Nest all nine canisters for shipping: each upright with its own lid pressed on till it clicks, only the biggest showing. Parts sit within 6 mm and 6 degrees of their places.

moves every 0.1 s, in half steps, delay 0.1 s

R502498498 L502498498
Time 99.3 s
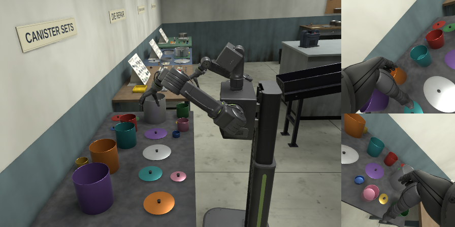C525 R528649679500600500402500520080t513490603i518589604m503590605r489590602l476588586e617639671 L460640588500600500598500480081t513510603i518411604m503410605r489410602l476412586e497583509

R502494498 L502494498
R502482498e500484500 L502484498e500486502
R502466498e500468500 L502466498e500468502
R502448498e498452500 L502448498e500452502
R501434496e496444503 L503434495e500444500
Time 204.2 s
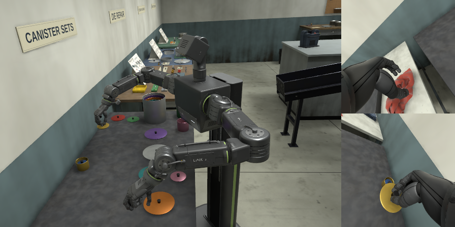C525 R386668590500600500424500435007t513526605i521546606m505546605r491536547l482535542e455615659 L461662415500600500598500518044t513489605i520433605m505432605r491466555l482467549e558613426

R491512491
R475528481
R455552466i498490496m500496498
R437570455
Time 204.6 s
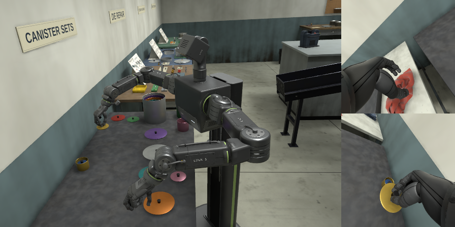C525 R385670589500600500424500435007t513526605i521546606m505546605r491536547l482535542e454615658 L461661415500600500598500518044t513489605i520433605m505432605r491466555l482467549e558613426

R427584446
R420590441
R420592439
R420592439
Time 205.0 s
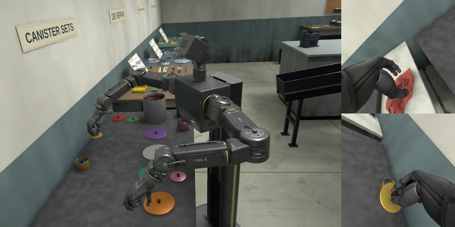C525 R374682581501600500424501435007t513526605i522544606m505547605r491536547l482535542e442616647 L461662415500600500598500518044t513489605i520433605m505432605r491466555l482467549e558613426

R420590439e437548386
R423586443e446558383
R432574451e460558391
R448558461
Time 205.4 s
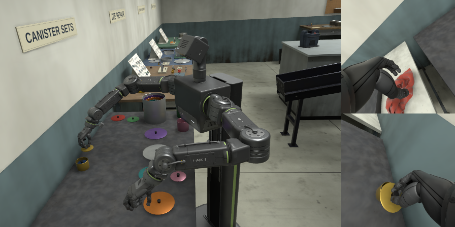C525 R361697571501600500425501434007t513526605i522544606m505547605r491536547l482535542e431623629 L461662415500600500598500518044t513489605i520433605m505432605r491466555l482467549e559614426

R468536476
Rt503514496
hold
hold
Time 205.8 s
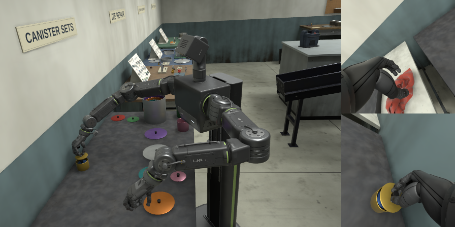C525 R354705566501600500424500435007t513526605i522544606m505547605r491536547l482535542e428630618 L461662415500600500598500518044t513489605i520433605m505432605r491466555l482467549e559613426

hold
hold
R498512500507502493500
R498522498512502484500
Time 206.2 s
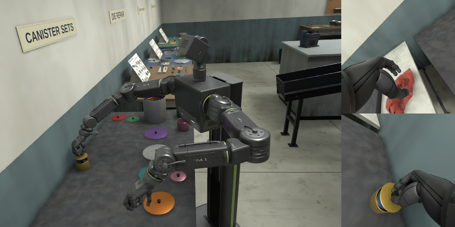C525 R354705566500600500424500435007t513526605i522545606m505547605r491536547l482535542e428630618 L461662415500600500598500518044t513489605i520433605m505432605r491466555l482467549e559613426

R498526498
R500520498507500491500
R502516500
R502512500
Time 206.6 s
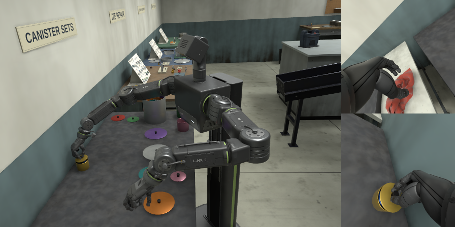C525 R353709566507600505424509435007t513526605i522545606m505547605r491536547l482535542e427633612 L461662415500600500598500518044t513489605i520433605m505432605r491466555l482467549e559613426

R500506498
R495504497
R497504496497500505500t504514496i496491496
R500504500491500509500
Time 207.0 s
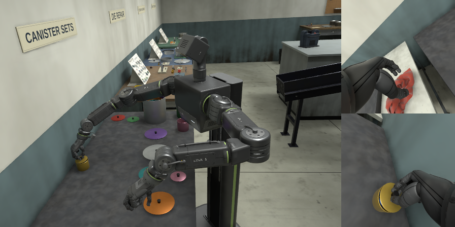C525 R352711566507600506424509435007t513526605i522545606m505547605r491536547l482535542e427635609 L461662415500600500598500518044t513489605i520433605m505432605r491466555l482467549e559613426

R505504503488500512500
R507504507488500514500
R509502507
R509504505
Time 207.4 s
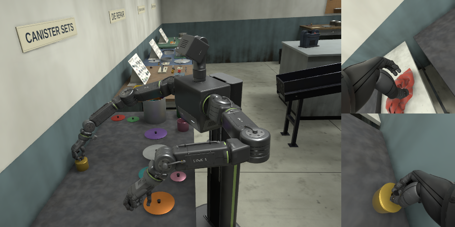C525 R352712565501600500424501435007t515526605i521546606m505546605r491536547l482535542e428636613 L461662415500600500598500518044t513489605i520433605m505432605r491466555l482467549e559613426

R507506503
R505510503498500500500
R504514501t501513496
R504516501
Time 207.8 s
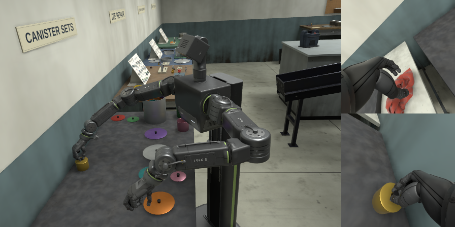C525 R353712566499600499424498435007t515527605i521546606m505546605r491536547l482535542e429636615 L461662415500600500598500518044t513489605i520433605m505432605r491466555l482467549e559613426

R504518501
hold
hold
hold
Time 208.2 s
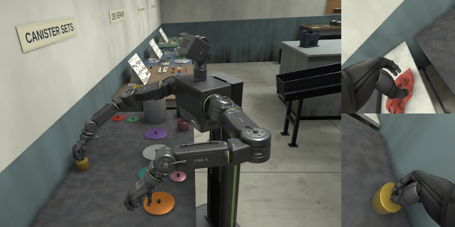C525 R353712566499600498424498435007t515527605i521546606m505547605r491536547l482535542e429637614 L461662415500600500598500518044t513489605i520433605m505432605r491466555l482467549e558613426

R503506504t501518494i497488495m500494497
R505500503t500518493m499492496
R505496503
R504492501t500519493i497489496
R504486501
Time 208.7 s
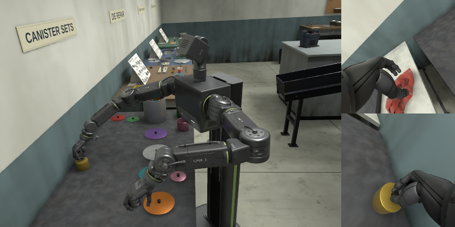C525 R353712566499600498424498435006t514527604i521545606m504546605r491536547l482535542e429636615 L461662415500600500598500518044t513489605i520433605m505432605r491466555l482467549e558613426

R506478501
R524468496e497466523
R545458491e497442537
R577442485502500500500e504420556
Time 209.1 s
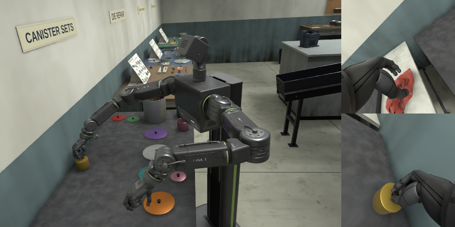C525 R354710566499600498424499435006t513527604i522545606m504546605r491536547l482535542e429634617 L461662415500600500598500518044t513489605i520433605m505432605r491466555l482467549e559613426

R603428483e512414567
R618418480
R620418478502500498500
R606428480t503518493i496489495
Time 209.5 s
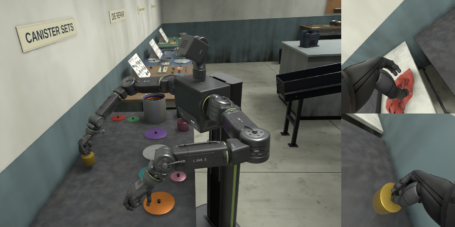C525 R367700563499600500424499435005t513527604i522545606m504546605r491536547l482535542e430621627 L461662415500600500598500518044t513489605i520433605m505432605r491466555l482467549e559613426

R584442483
R553464490
R527480494
hold
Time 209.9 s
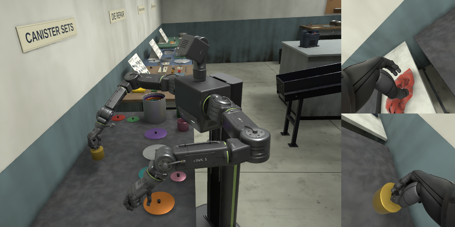C525 R382690560499600500424499435005t514527604i522544606m504546605r491536547l482535542e434616635 L461662415500600500598500518044t513489605i520433605m505432605r491466555l482467549e558613426

hold
hold
hold
Rt503518494i495488495 B496500494
B488500484
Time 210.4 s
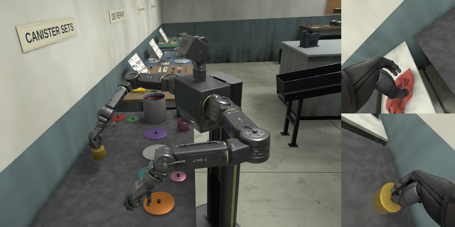C525 R383689560500600500424500435005t514527604i522544606m504546605r491536547l482535542e434616636 L461662415500600500598500518044t513489605i520433605m505432605r491466555l482467549e558613426

B479501472
B471501460
B463501449
B456502439
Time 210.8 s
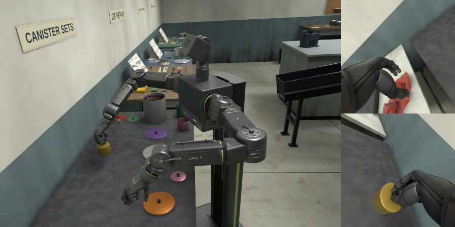C525 R390690574500600500419500441005t514527604i521545606m504546605r491536547l482535542e447616646 L458662424500600500599500511044t513489605i520433605m505432605r491466555l482467549e557613428

B450503432
B446504425
B443504420
B441505417
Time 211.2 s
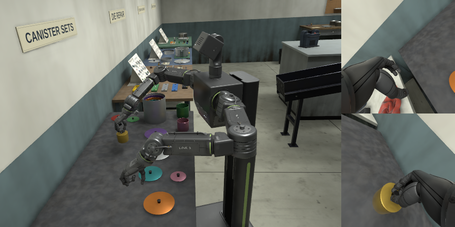C525 R414690609500600500410500457005t514527604i521545606m504546605r491536547l482535542e484616669 L453662449500600500600500492044t513489605i520433605m505432605r491466555l482467549e550613434

B439504417
B440504417
B442504420
B446504424
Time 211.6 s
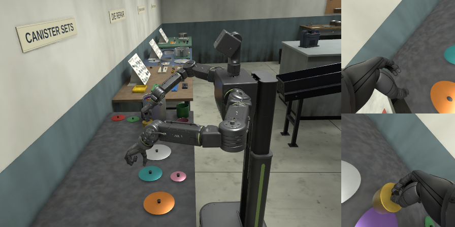C525 R453689644500600500402500479005t514527604i521545606m504546605r491536547l482535542e534616687 L453661480500600500595500469044t513489605i520433605m505432605r491466555l482467549e544613443

B450503431
R500498498t503518494i495486494 B456503439
B462502448
B470501459
